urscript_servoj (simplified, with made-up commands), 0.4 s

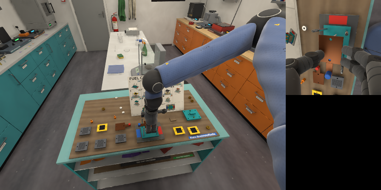R joints 104 27 -115 134 -69 -15 8, 559 -70 126, 19 3 -98, -98 -9 -20, 37, tips 0 -32 176, 15 27 177, -15 27 177. Torso joints 770. Base. Head -4 42. Camera 140 -10 752, 74 -5 -67, -6 -100 0
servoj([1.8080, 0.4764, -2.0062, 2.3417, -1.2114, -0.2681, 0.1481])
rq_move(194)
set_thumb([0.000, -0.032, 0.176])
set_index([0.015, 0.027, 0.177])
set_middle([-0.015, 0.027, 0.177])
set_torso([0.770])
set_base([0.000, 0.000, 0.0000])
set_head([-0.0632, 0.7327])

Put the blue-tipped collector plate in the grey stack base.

servoj([1.7908, 0.4754, -2.0135, 2.3361, -1.2079, -0.2892, 0.1424])
rq_move(218)
set_thumb([0.000, -0.007, 0.167])
set_index([0.015, 0.010, 0.172])
set_middle([-0.015, 0.010, 0.172])
set_base([0.000, 0.000, 0.0003])
set_head([-0.0657, 0.7327])
